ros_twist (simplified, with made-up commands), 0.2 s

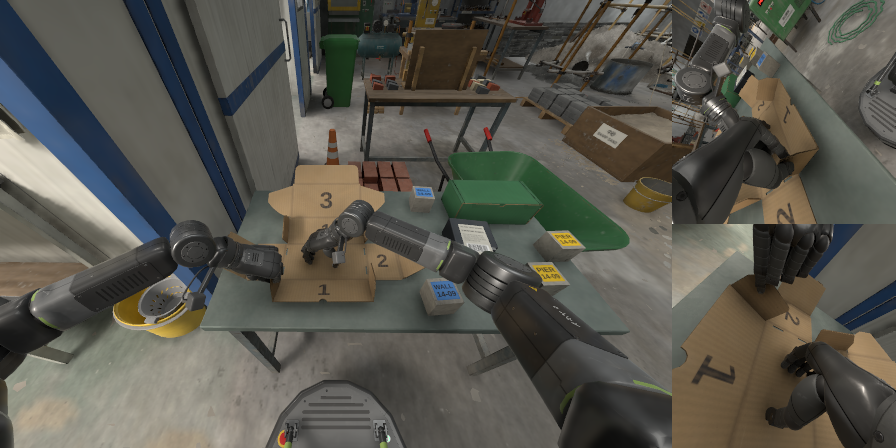R 474 42 20, -1 -7 -100, 26 96 -7, 63, tips 15 8 124, 21 86 125, 4 86 125, -12 86 122, -27 88 109. L 384 165 76, 23 1 -97, -3 100 0, 0, tips 16 -40 124, 17 -51 125, 7 -45 62, -10 -42 56, -22 -42 51. Base. Head 0 45. Camera 91 1 599, 68 0 -73, 0 -100 0

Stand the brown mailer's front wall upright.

right_twist: {linear: {x: 0.000, y: 0.000, z: 0.000}, angular: {x: 0.00, y: 0.00, z: 0.00}}
right_gripper: {position: 0.063}
right_thumb: {thumb_x: 0.000, thumb_y: 0.000, thumb_z: 0.000}
right_index: {index_x: 0.000, index_y: 0.000, index_z: 0.000}
right_middle: {middle_x: 0.000, middle_y: 0.000, middle_z: 0.000}
right_ring: {ring_x: 0.000, ring_y: 0.000, ring_z: 0.000}
right_little: {little_x: 0.000, little_y: 0.000, little_z: 0.000}
left_twist: {linear: {x: 0.049, y: 0.003, z: 0.018}, angular: {x: -0.02, y: 0.69, z: -0.01}}
left_gripper: {position: 0.000}
left_thumb: {thumb_x: 0.000, thumb_y: 0.000, thumb_z: 0.000}
left_index: {index_x: 0.000, index_y: 0.000, index_z: 0.000}
left_middle: {middle_x: 0.000, middle_y: 0.000, middle_z: 0.000}
left_ring: {ring_x: 0.000, ring_y: 0.000, ring_z: 0.000}
left_little: {little_x: 0.000, little_y: 0.000, little_z: 0.000}
cmd_vel: {linear: {x: 0.000, y: 0.000}, angular: {z: 0.00}}
head: {pan: 0.00, tilt: 0.00}
